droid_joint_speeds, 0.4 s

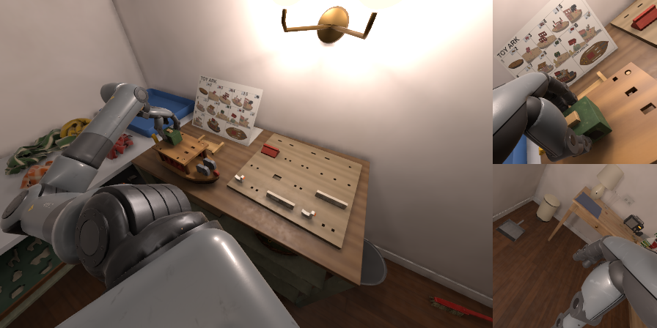R joints 82 120 -67 119 -101 95 -95, 421 -437 341, 0 0 -100, 36 -93 0, 96, tips 17 -13 122, 29 106 123, 6 107 125, -18 107 121. L joints -48 50 64 102 81 -72 -16, 217 724 193, 0 -1 -100, -94 -34 1, 42, tips 18 -18 124, 26 -76 125, 6 -76 124, -14 -43 56. Torso joints 657. Base. Head 52 46. Camera 100 63 613, 43 55 -72, 78 -62 0

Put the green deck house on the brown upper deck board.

[0.00, 0.00, 0.00, 0.00, 0.00, 0.00, 0.00, 0.00, 0.000, 0.000, 0.000, 0.000, 0.000, 0.000, 0.000, 0.000, 0.000, 0.000, 0.000, 0.000, 0.01, -0.02, -0.04, -0.01, -0.02, 0.03, -0.01, 0.72, 0.000, 0.000, 0.000, 0.000, 0.000, 0.000, 0.000, 0.000, 0.000, 0.000, 0.000, 0.000, 0.000, 0.000, 0.000, 0.000, 0.00, 0.00]
